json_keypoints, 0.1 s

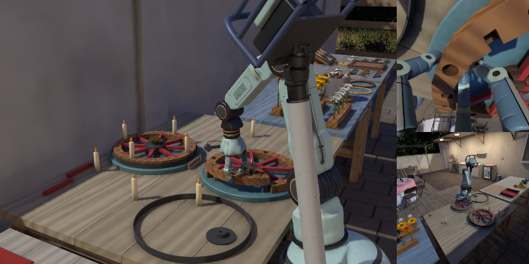R 284 -158 75, -9 -8 -99, 2 -100 8, 22, tips 0 -42 147, 6 5 146, -5 5 146. Base. Camera -299 1152 753, 46 -82 -34, -87 -49 1
{"arm": {"points": [294.2, -148.0, 194.6, 283.4, -136.8, 73.8, 284.4, -178.6, 77.1], "thumb": [0.0, -42.2, 146.6], "index": [6.0, 5.0, 146.2], "middle": [-4.8, 4.9, 146.4]}, "base": [0.0, 0.0, 0.000]}

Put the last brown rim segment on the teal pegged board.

{"arm": {"points": [284.2, -142.6, 187.6, 273.6, -131.3, 67.0, 274.2, -170.4, 69.6], "thumb": [0.0, -24.1, 142.0], "index": [-12.1, -6.3, 133.2], "middle": [13.1, -7.4, 132.6]}, "base": [0.0, -0.1, 0.000]}
